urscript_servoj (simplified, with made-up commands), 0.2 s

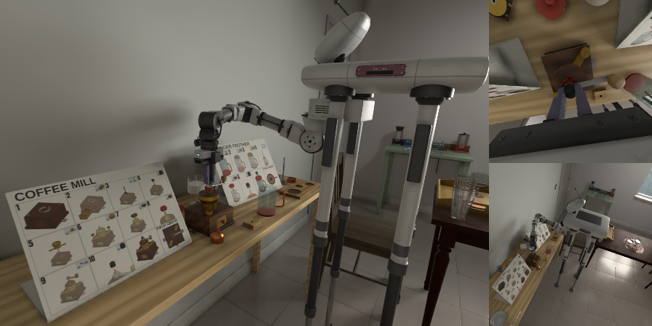R joints -3 106 -89 108 -74 85 111, 484 403 183, -1 0 -100, 0 -100 0, 18. Torso joints 644. Base. Camera -182 1087 490, 57 -78 -24, -80 -60 3
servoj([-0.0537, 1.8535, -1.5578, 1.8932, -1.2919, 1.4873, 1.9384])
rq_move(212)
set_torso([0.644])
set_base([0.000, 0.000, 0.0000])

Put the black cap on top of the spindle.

servoj([-0.0659, 1.8532, -1.5607, 1.8817, -1.2922, 1.4879, 1.9388])
rq_move(189)
set_base([0.000, 0.000, 0.0001])
